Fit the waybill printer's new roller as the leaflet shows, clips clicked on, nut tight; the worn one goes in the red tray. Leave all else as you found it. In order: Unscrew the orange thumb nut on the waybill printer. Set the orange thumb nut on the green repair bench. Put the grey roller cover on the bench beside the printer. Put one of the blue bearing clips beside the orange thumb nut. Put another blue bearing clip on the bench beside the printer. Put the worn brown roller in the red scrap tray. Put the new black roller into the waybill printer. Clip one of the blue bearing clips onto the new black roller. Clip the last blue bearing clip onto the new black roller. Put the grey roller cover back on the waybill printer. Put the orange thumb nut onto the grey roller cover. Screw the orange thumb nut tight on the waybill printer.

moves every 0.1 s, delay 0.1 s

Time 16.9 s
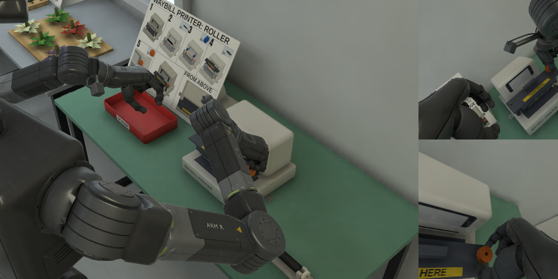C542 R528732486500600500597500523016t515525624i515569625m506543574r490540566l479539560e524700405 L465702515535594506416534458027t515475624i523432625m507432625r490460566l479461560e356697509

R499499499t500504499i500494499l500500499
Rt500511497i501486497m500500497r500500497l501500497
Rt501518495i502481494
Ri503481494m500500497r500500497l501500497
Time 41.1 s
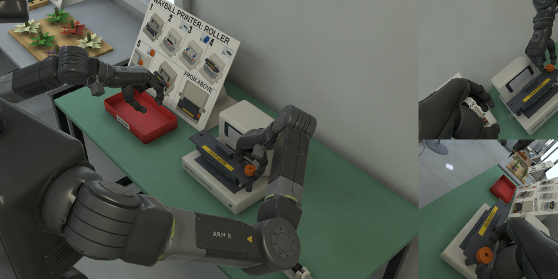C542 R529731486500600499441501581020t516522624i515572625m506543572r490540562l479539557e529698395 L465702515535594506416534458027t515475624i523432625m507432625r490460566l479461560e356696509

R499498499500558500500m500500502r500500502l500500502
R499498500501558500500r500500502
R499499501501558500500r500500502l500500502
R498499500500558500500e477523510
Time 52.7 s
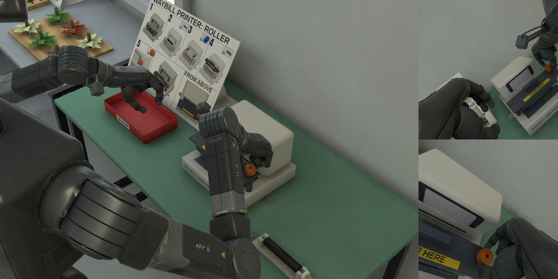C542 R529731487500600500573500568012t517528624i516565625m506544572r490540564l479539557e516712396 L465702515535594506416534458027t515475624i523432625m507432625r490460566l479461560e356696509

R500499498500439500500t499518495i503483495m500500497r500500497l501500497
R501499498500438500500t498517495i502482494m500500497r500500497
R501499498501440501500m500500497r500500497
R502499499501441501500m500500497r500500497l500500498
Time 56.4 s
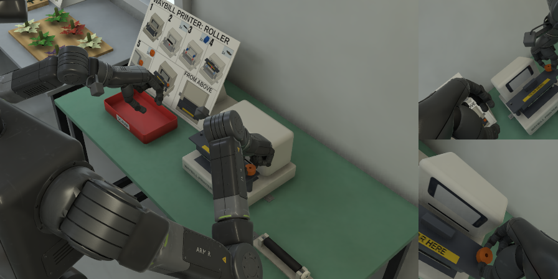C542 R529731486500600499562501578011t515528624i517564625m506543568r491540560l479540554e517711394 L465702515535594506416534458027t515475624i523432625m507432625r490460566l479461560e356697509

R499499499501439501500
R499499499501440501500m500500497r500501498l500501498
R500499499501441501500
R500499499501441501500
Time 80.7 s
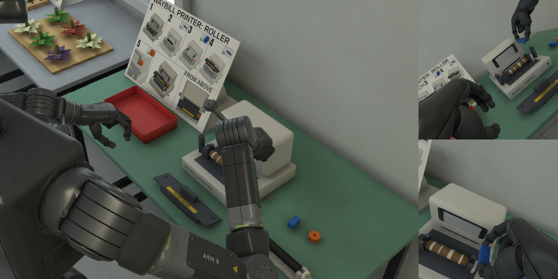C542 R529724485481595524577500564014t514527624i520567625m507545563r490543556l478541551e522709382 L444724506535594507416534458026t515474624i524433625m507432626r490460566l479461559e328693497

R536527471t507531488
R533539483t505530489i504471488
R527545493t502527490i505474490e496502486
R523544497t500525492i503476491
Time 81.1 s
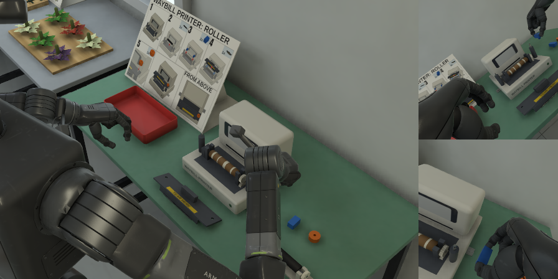C542 R542736475480595524577500564015t519526624i518566625m507545563r490543556l478541551e522708371 L444724506535594507416534458026t515474624i524433625m507432626r490460566l479461559e328693497

R516537499t501527491i500473489
R508531500t502530489i502471488
R503524500t502528490i504473489
R501519500t502527491i503474490
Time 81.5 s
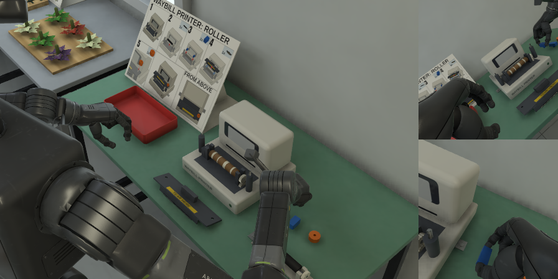C542 R548750474480595524577500564015t518526624i515566625m507545563r490543556l478541551e520710370 L444724506535594507416534458026t515474624i524433625m507432626r490460566l479461559e328693497

R500514500t501525491i504476491
R500509500t500524492i504477492
R500506499t500523493
R500503500t500525492i504475491
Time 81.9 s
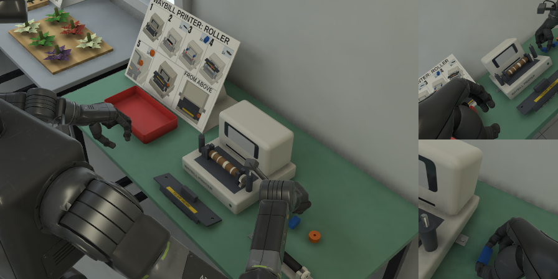C542 R548756474481595524577500564015t518526624i515566625m507545563r490543556l478541551e519711370 L444724506535594507416534458026t515474624i524433625m507432626r490460566l479461559e328693497

Rt500513497i502487497
R500499500t501500500i500501500
Rt500499500
Rt500499500i500501500
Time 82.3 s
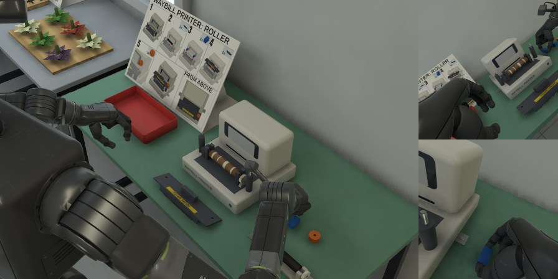C542 R548756474481595524577500564017t518524624i515568625m507545563r490543556l478541551e519712371 L444724506535594507416534458026t515474624i524433625m507432626r490460566l479461559e328693497

R500499500t500498500i500501500
Rt500498500i500502500
Rt499493500i500508500m500499504r500500503l500500502
Rt498495500i500506500m500498507r500499504l500499503
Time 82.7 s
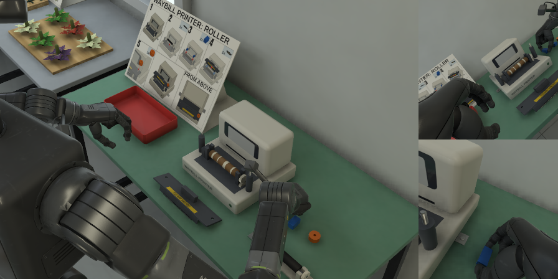C542 R548756474481595524577500564020t518522624i515570625m507545563r490543556l478541551e519712371 L444724506535594507416534458026t515474624i524433625m507432626r490460566l479461559e328693497

Rm500498507r500498507l501498506
Rt498499500m499500506 L502499500t500504500i500496500m499496499
R500498500m499501505r499500503l500500503 L509500499500499500500
R500496500t499500500r500500502l500500502 L520500498500498501500
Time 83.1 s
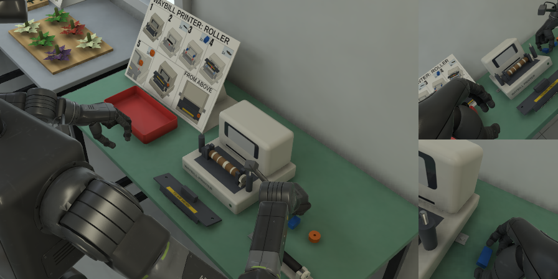C542 R548756474481595524577500564027t516518624i515575625m506543571r490541563l479539557e519712371 L444724506535594507416534458030t515476624i524431625m506430625r490460566l479461559e329694498

R500490500r500500502l500500502 L535501497501496501500m500499500
R501485499 L548501497501495502500
R501480499r500500502 L556501495501494502500
R500478498t500504500i501496500 L559500495502494502500
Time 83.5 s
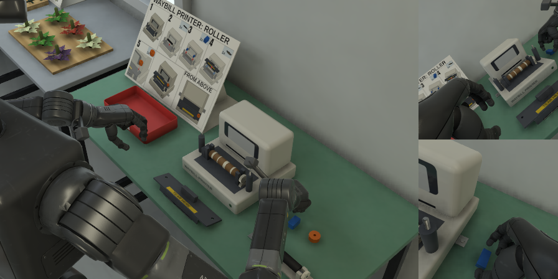C542 R548752474481595524577500564027t515518624i515576625m506543574r490541565l479540559e520710370 L459725506532594509418533454034t515478624i524429625m506428625r490460566l479461559e351707498

R498478493500500498500 L559501495502494501500
R497482483501500495500t500501500i500499500 L559501495502494501500e570512494
R495489467501501491500t500501500i500499500 L559501495502493502500
R494496454501501488500t500509498i500491498m500500499r500500498l500500499 L559500495502493502500
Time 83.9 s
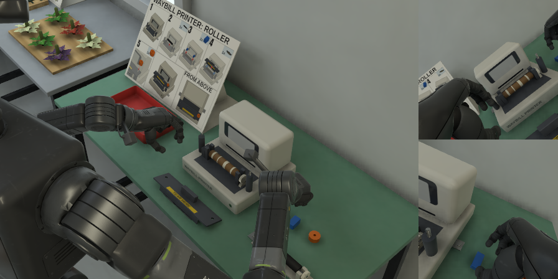C542 R548744470485596525577496563023t515520624i515573625m506543574r490541566l479540559e521708362 L483726504529595514421532447034t515478624i524429625m506428625r490460566l479461559e379714496

R492500446502501486500t500502500i500498500m500500501r500499500l500499501 L559500494501494501500
R491501443502501485500t500507499i500493499m500500499r500500499l500499500 L556502495502494501500
R491501447502501485500t500497501i500503501m500500501r500500501l500500501 L547508497502495501500
R492500453501501486500e480482452 L536515499501496501500
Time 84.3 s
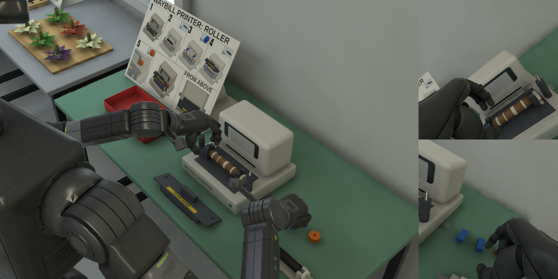C542 R547744449504596527576479562015t515526624i516568625m506543573r490540565l478539559e514703339 L506727502525595518425531442034t515478624i524429625m506428625r490460566l479461559e403712489

R494500466501500490500e484486466 L522520500501497500500
R496500479500500494500 L511522501
R498500491i499500500 L503524501e500504495
L501523501e498503496
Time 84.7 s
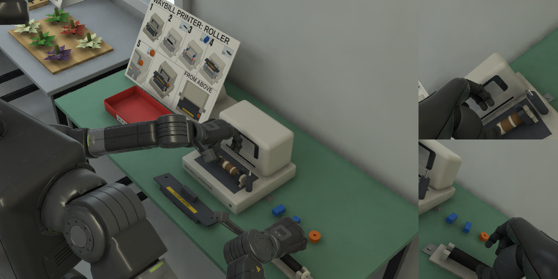C542 R545744436516594528573469561019t515523624i516571625m506543574r490541566l478539560e509699329 L515735502523595520427531439034t515478624i524429625m506428625r490460566l479461559e408712485

R500500500 L500521501
L499518501t500496500i500503500m500503500
L499512500t500491500i500509500m500509500
L499506501t500488500i500511500m500511500
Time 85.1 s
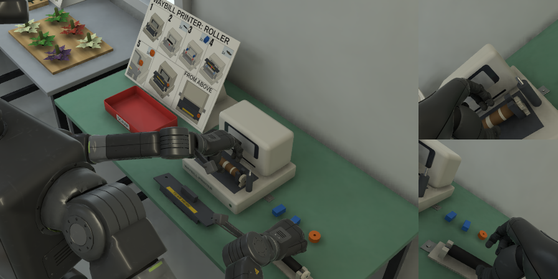C542 R545745436516595528573469561020t515523624i515571625m506543574r490541566l478539560e509698329 L515743502524595520427531439031t515476624i524431625m506430625r490460566l479461559e407714484

L499502501t500497500i500501500m500501500
L499501501t501491498i499503499m500503499r500499498l500500498
Lt501483494i498507497m500506497r500500497l501500497
Lt502480493i498510497m500509496
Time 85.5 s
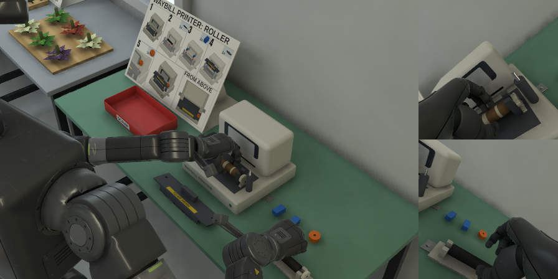C542 R545745436516595528573469561020t515523624i515571625m506543574r490541566l478539560e509698329 L515744502524595520427531439018t516469624i524436625m506436625r490460565l478461558e407714483

Li499511497m499510497r500500497l501499497
Lm499510497r500500497
Ll500500498
Lm500509496r500500497l500500498
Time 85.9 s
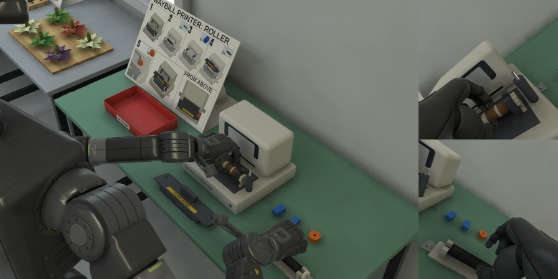C542 R545745436516595528573469561020t515523624i515571625m506543574r490541566l478539560e509698329 L515745502524595520427531439016t515468624i524437625m506437625r490460560l479460554e407714483

hold
R498499501 L498499501t501481494r500499497l500499498
hold
hold
Lr500499499l500499499
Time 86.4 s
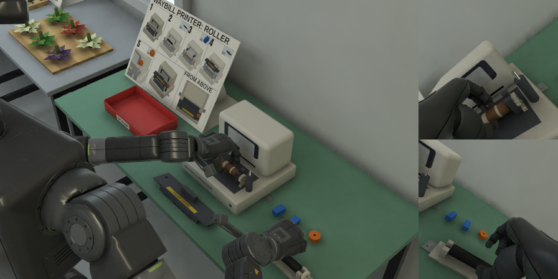C542 R545745436516595528573469561020t515523624i515571625m506543574r490541566l478539560e509699329 L515744502524595520427531439016t515468624i524437625m506437625r490459557l478459552e406714484

hold
L499499501
L499497501r499499499l500499499
L499493501
L499488501
L499486501
L499486500
